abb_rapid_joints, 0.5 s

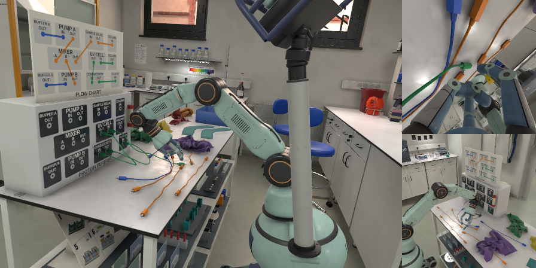R joints 7 34 75 -18 98 155, 410 -132 37, -64 -25 -73, -68 -27 69, 38, tips 0 28 100, 23 13 147, -23 13 147. Torso joints 144. Base. Camera 10 928 455, 27 -93 -25, -95 -29 8
MoveAbsJ [6.8,34.5,74.8,-18.0,98.5,155.1], vmax, fine, tool0;
g_MoveTo 37.5;
Set_thumb [0.0,27.7,100.3];
Set_index [23.0,12.8,146.8];
Set_middle [-22.7,13.2,146.5];
Set_torso [144.3];
Set_base [0.0,0.0,0.0];

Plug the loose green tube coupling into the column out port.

MoveAbsJ [6.6,37.6,73.5,-17.8,96.4,155.7], vmax, fine, tool0;
g_MoveTo 38.5;
Set_thumb [0.0,28.3,101.7];
Set_index [23.3,12.9,146.9];
Set_middle [-22.6,13.0,147.3];
Set_base [0.2,0.0,0.0];
